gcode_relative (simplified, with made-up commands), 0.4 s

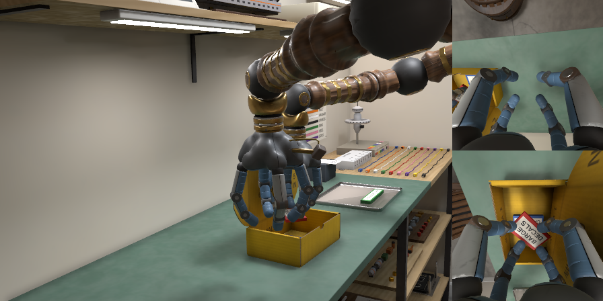R 702 75 109, 0 0 -100, 64 -76 0, 66, tips 0 -44 177, 40 0 177, 0 41 176, -20 -1 176. L 639 330 168, 0 -5 -100, -64 77 -4, 60, tips 0 40 179, 40 0 179, 0 -40 179, -40 0 179. Base. Camera 203 1202 472, 52 -84 -17, -85 -53 -3

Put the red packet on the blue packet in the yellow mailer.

T1 G91 G1 X-1.7 Y0.3 Z-47.4 A0.0 B0.0 C0.5 S51.1
T2 G91 G1 X0.0 Y0.0 Z0.0 A0.0 B0.0 C0.0 S60.3
